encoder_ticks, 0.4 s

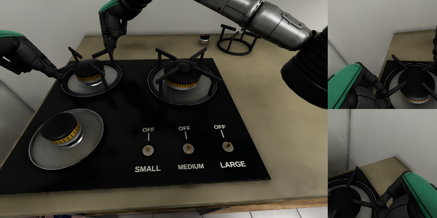R joints 112 9 -76 67 86 -60 28, 641 143 75, -17 29 -94, 81 58 3, 0, tips 15 37 124, 17 52 126, 7 45 62, -10 43 56, -22 42 51. L joints 106 78 -69 134 62 -86 96, 529 248 72, 23 -26 -94, -81 -59 -3, 0, tips 16 -39 124, 18 -55 126, 6 -45 63, -10 -43 56, -22 -42 51. Torso joints 91. Base. Camera 240 -2 285, 64 -2 -77, -2 -100 1
3319,2154,1180,2815,3031,1361,2368,0,15,37,124,17,52,126,7,45,62,-10,43,56,-22,42,51,3254,2938,1268,3576,2749,1069,3145,0,16,-39,124,18,-55,126,6,-45,63,-10,-43,56,-22,-42,51,91,0,0,2048

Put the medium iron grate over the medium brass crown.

3321,2154,1182,2815,3032,1357,2369,0,15,34,124,17,55,126,7,45,62,-10,43,56,-22,42,51,3256,2937,1270,3575,2752,1068,3143,0,16,-36,125,17,-58,126,6,-45,63,-10,-43,56,-21,-41,52,91,0,0,2048
